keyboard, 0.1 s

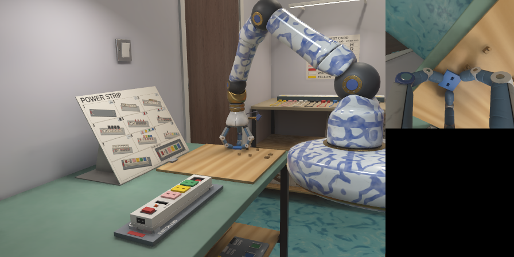R 167 335 1320, 1 100 0, -27 0 -96, 37, tips 0 -22 132, 25 15 132, -26 14 133. Base. Camera 348, -1 19 98, 100 4 0

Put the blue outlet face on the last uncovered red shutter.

> x15 index -1 -1 -1 middle 1 0 -1
